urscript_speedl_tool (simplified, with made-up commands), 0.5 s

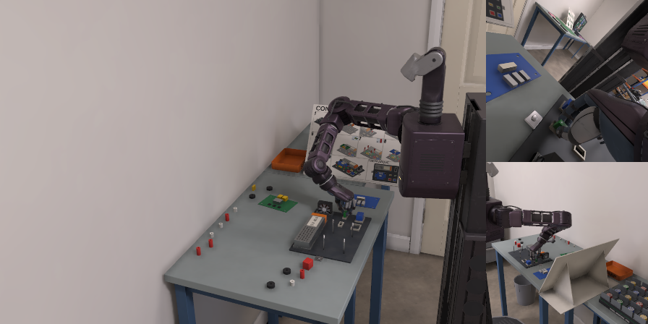R 314 960 1666, 6 100 -2, 94 -6 -35, 4, tips 13 30 104, 19 48 106, 6 46 106, -8 35 48, -18 35 44. Base. Camera 992, -2 41 91, 100 5 0

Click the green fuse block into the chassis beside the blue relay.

speedl(in_tool([0.000, 0.000, 0.002, 0.00, 0.00, 0.00]), a=5)
rq_move(255)
set_thumb([0.002, 0.032, -0.017])
set_index([-0.003, -0.016, -0.009])
set_middle([-0.002, -0.018, -0.011])
set_ring([0.000, 0.000, 0.000])
set_little([0.000, 0.000, 0.000])
set_base([0.000, 0.000, 0.000])
